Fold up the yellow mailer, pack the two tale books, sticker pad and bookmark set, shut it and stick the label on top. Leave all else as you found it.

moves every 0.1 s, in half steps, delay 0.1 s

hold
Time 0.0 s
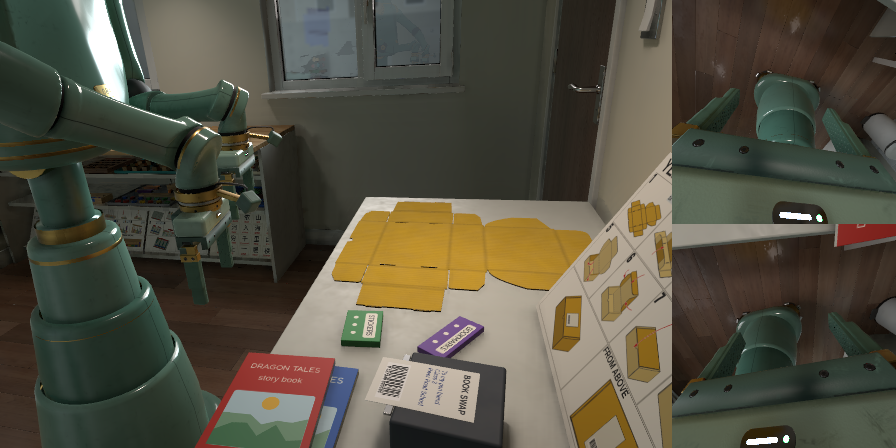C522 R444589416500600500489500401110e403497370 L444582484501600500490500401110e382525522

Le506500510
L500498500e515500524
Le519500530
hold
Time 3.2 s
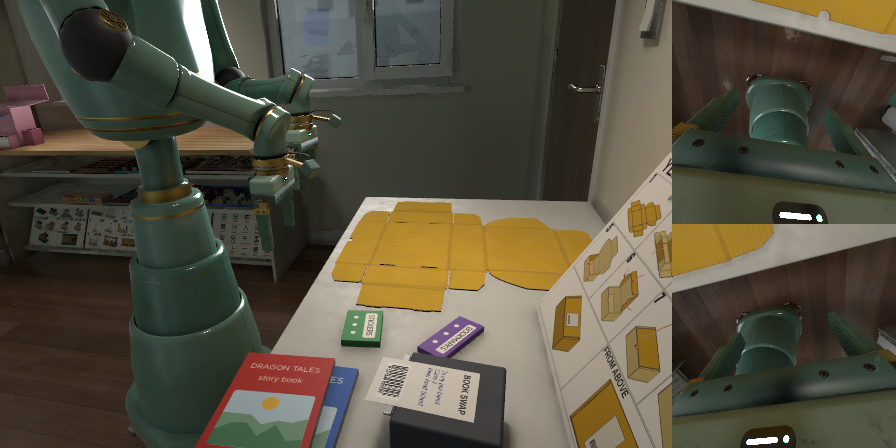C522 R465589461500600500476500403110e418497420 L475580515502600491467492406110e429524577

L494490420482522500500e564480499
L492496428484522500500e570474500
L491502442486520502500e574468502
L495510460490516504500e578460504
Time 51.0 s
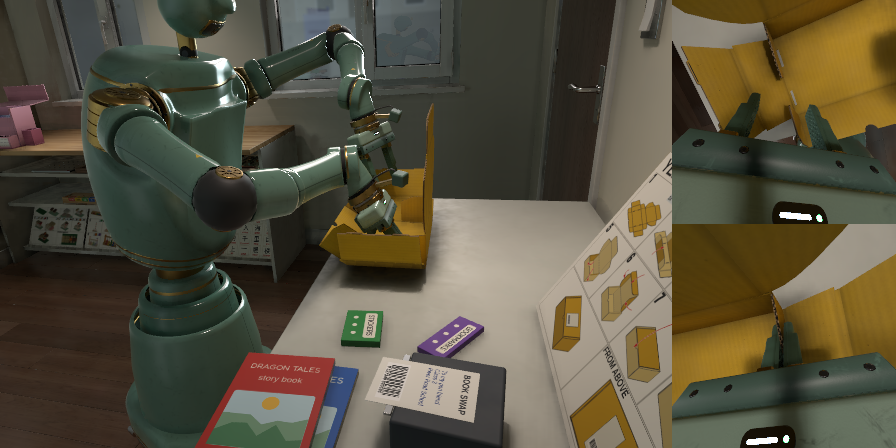C522 R529604461554583487476500403002e455552412 L525583526530595489426515434061e500503599

L486492502514534510500
L488494502512534510508
L488494504512534510500
L488494506512534510508
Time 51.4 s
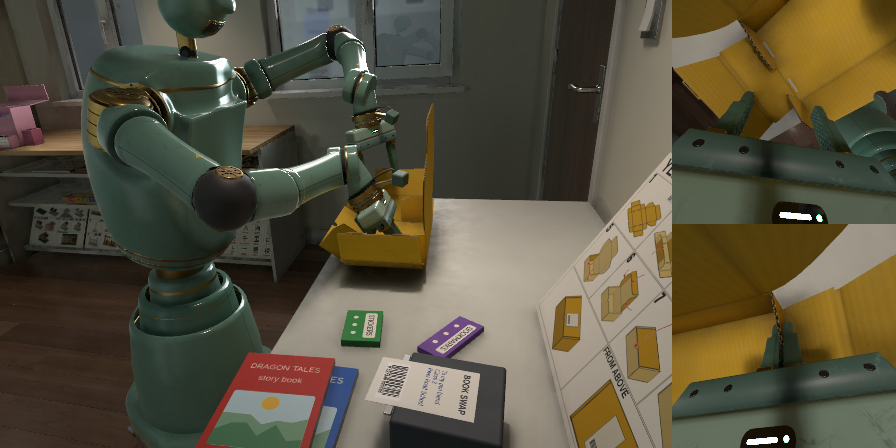C522 R529604461554583487476500403002e455552412 L523582527520598493411515458076e501503599

L490498502510534510500
L490502502508534510509
L490504502506534510500
L492506502506536508509
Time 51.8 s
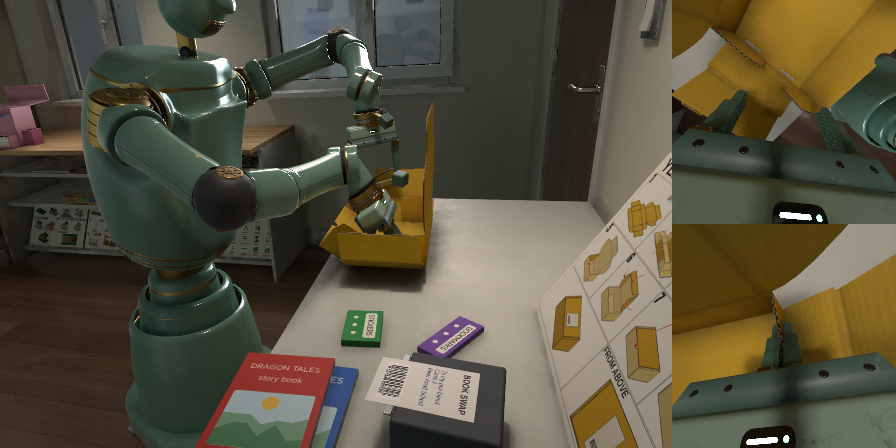C522 R529604461554583487476500403002e455552412 L521582528511599496402510484093e501505598

L494510500506536508500
L492512500504536510508
L492512500504536510500e504510496
L494510502504532508500
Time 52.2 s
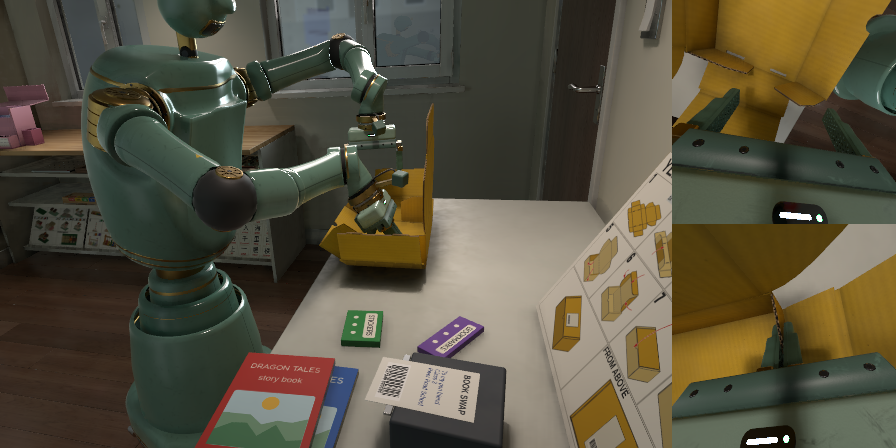C522 R529604461554583487476500403002e455552412 L519585528502600499401502516110e503509597

L496506500502520504500
L498502500
hold
hold
R500508500 L502520502
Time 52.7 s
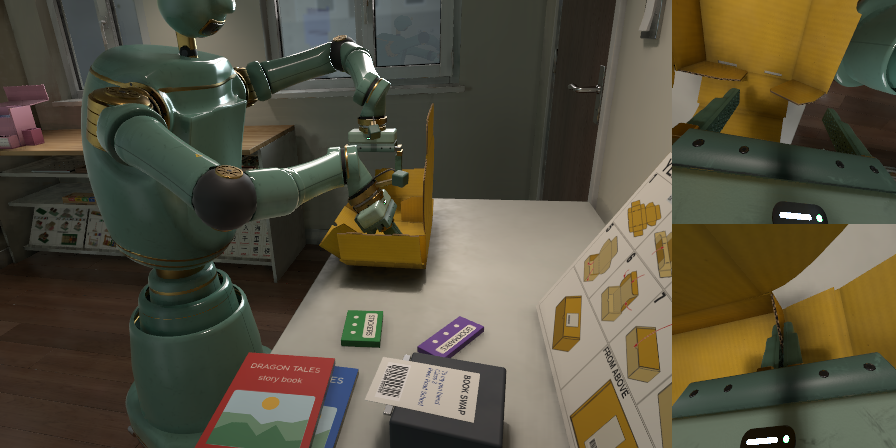C522 R529604461554583487476500403002e455552412 L518586528500600500403500525110e503510596

R498514500 L504540504
L510534504
L516518500
R500514500 L522504495
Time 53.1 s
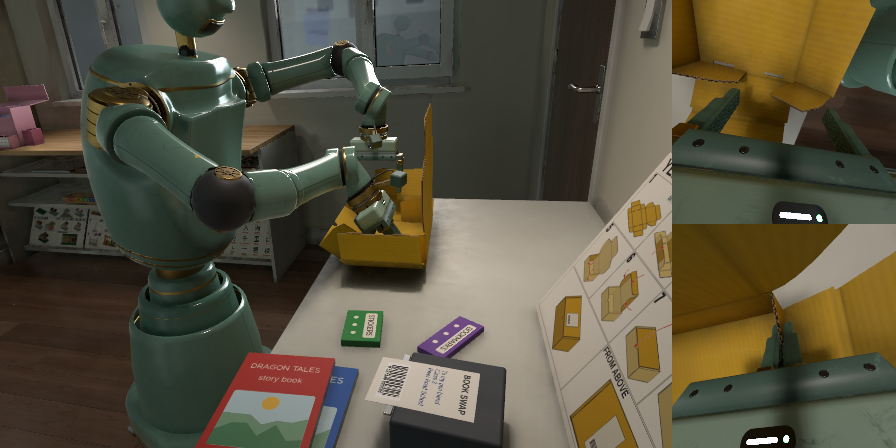C522 R529604461555582486476500403002e455552412 L519592529500600500403500524110e504514596

L528494491500500500490
L532496491
L534502493500498498472
L532506491
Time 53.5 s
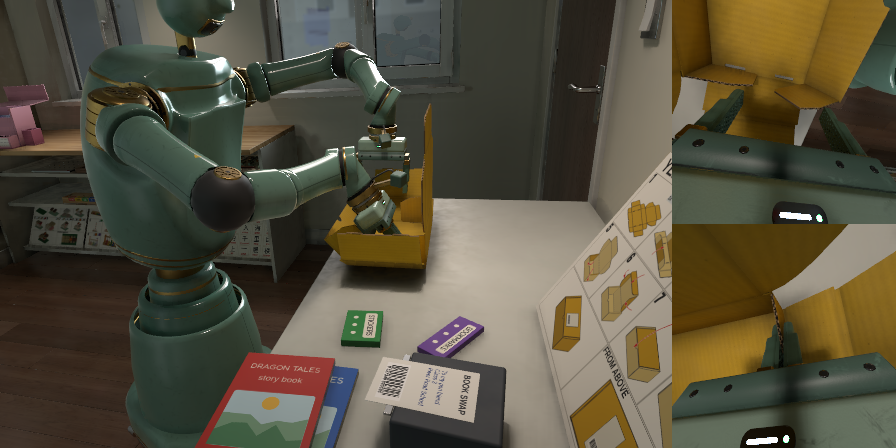C522 R529604461555582486476500403002e455552412 L525591527499600500403499524086e505515593

L530512489500500498481
L526518491
R500512500 L522520493
R500508504500498506500 L514516496
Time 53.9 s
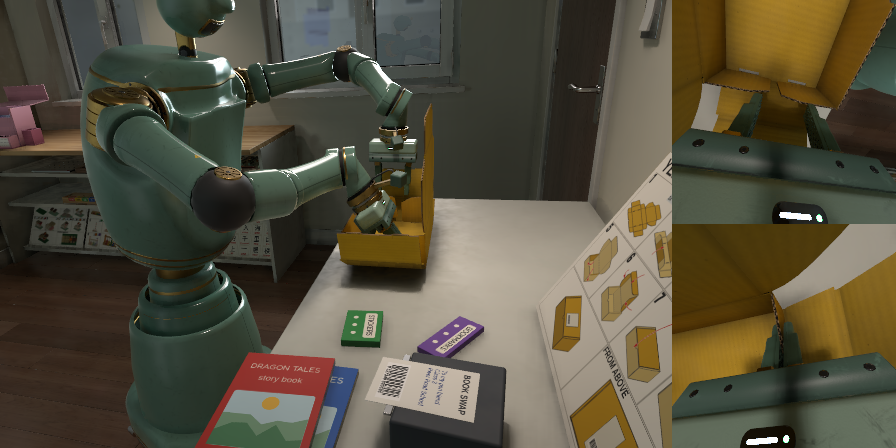C522 R529604461555582486476500403002e455552412 L531593525499600500403499524056e506518590

R502502508502498510520
R502500508
hold
hold
